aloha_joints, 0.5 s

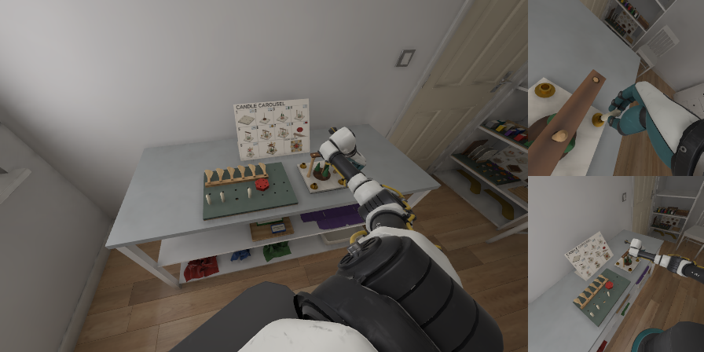R joints 14 55 66 16 -91 95, 323 -727 104, 1 1 -100, -40 -91 -1, 5, tips 16 36 124, 24 58 125, 6 56 124, -10 43 56, -22 42 51. Torso joints 361. Base. Head -36 45. Camera 70 -54 683, 56 -41 -72, -59 -81 1
[0.245, 0.961, 1.159, 0.288, -1.594, 1.656, 0.06, 0.016, 0.036, 0.124, 0.024, 0.058, 0.125, 0.006, 0.056, 0.124, -0.010, 0.043, 0.056, -0.022, 0.042, 0.051, 0.361, 0.000, 0.000, 0.000, -0.626, 0.779]

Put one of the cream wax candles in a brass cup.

[0.257, 0.924, 1.139, 0.212, -1.588, 1.662, 0.00, 0.017, 0.045, 0.121, 0.023, 0.052, 0.123, 0.006, 0.052, 0.123, -0.010, 0.043, 0.056, -0.022, 0.042, 0.051, 0.361, 0.000, 0.000, 0.000, -0.625, 0.778]
